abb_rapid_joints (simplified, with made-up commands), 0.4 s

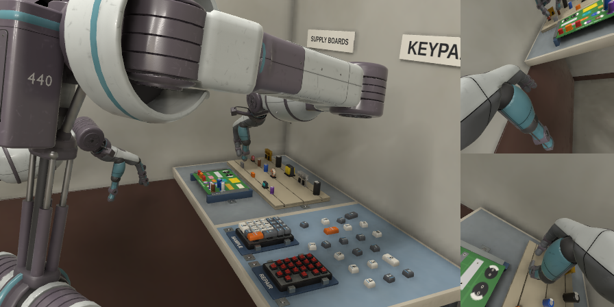R joints 91 24 -95 84 70 -42 14, 755 100 68, -1 0 -100, 61 79 0, 15, tips 21 33 153, 23 84 155, 8 54 93. L joints -14 36 6 135 20 -65 22, 425 339 -14, 5 2 -100, -100 2 -5, 119, tips 21 14 152, 30 -130 154, 6 -130 154. Torso joints 534. Base. Camera -410 -621 528, 79 52 -32, 56 -83 2
T_ROB_R: MoveAbsJ [90.8,23.7,-94.8,84.1,70.3,-42.3,14.1], v10, fine, tool0;
T_ROB_R: g_MoveTo 15.4;
T_ROB_R: Set_thumb [21.5,33.0,153.1];
T_ROB_R: Set_index [23.0,83.6,155.2];
T_ROB_R: Set_middle [8.4,54.1,93.0];
T_ROB_L: MoveAbsJ [-13.7,36.5,5.9,134.7,20.4,-64.6,21.9], v10, fine, tool0;
T_ROB_L: g_MoveTo 119.0;
T_ROB_L: Set_thumb [21.4,13.5,151.9];
T_ROB_L: Set_index [29.9,-129.6,153.6];
T_ROB_L: Set_middle [5.8,-130.1,154.5];
Set_torso [533.7];
Set_base [0.0,0.0,0.0];

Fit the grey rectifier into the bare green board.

T_ROB_R: MoveAbsJ [90.2,23.3,-94.8,83.4,69.0,-41.9,15.1], v20, fine, tool0;
T_ROB_R: g_MoveTo 15.1;
T_ROB_R: Set_thumb [21.7,33.3,153.2];
T_ROB_R: Set_index [22.9,82.8,155.1];
T_ROB_R: Set_middle [8.3,54.0,92.6];
T_ROB_L: MoveAbsJ [-13.7,36.5,6.0,134.6,20.4,-64.5,21.9], v10, fine, tool0;
T_ROB_L: Set_index [30.0,-129.6,153.6];
